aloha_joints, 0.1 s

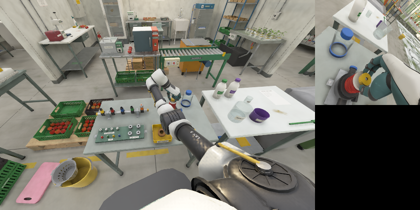R joints 53 2 45 -35 -111 105, 560 -358 150, 0 0 -100, -43 -90 0, 30, tips 16 24 124, 24 69 125, 6 68 126, -10 43 56, -22 42 50. Torso joints 462. Base. Head -22 46. Camera 68 -34 685, 64 -26 -72, -38 -93 0
[0.922, 0.040, 0.790, -0.610, -1.933, 1.828, 0.31, 0.016, 0.024, 0.124, 0.024, 0.069, 0.125, 0.006, 0.068, 0.126, -0.010, 0.043, 0.056, -0.022, 0.042, 0.050, 0.462, 0.000, 0.000, 0.000, -0.385, 0.804]

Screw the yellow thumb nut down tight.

[0.757, 0.044, 1.098, -0.635, -1.808, 1.414, 0.41, 0.015, 0.019, 0.124, 0.023, 0.074, 0.125, 0.006, 0.074, 0.126, -0.010, 0.042, 0.059, -0.021, 0.039, 0.054, 0.462, 0.000, 0.000, 0.000, -0.384, 0.804]
